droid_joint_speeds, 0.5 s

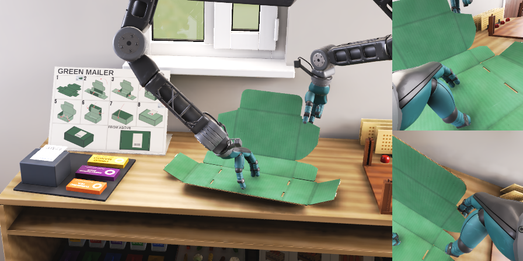R joints -16 55 -49 124 16 -62 64, 163 -182 165, -50 12 -86, 86 3 -50, 69, tips 15 6 124, 24 90 126, 6 89 125, -10 40 66. L joints -26 16 -73 71 -88 -41 131, -11 -40 19, -2 -34 -94, -98 18 -4, 73, tips 15 -3 124, 24 -90 126, 6 -91 125, -10 -40 66. Torso joints 696. Base. Camera -1631 -410 867, 88 30 -38, 32 -95 1

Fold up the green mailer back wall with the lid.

[-0.66, 0.28, -0.08, 0.39, -0.86, 0.15, 0.56, 0.31, 0.000, 0.000, 0.000, -0.001, -0.002, -0.001, 0.000, 0.000, 0.000, 0.000, 0.000, 0.000, 0.00, 0.00, 0.00, 0.01, 0.00, 0.00, -0.01, 0.25, 0.002, 0.000, 0.002, 0.000, 0.000, 0.000, 0.000, 0.000, 0.000, 0.000, 0.000, 0.000, -0.002, 0.000, 0.000, 0.000]
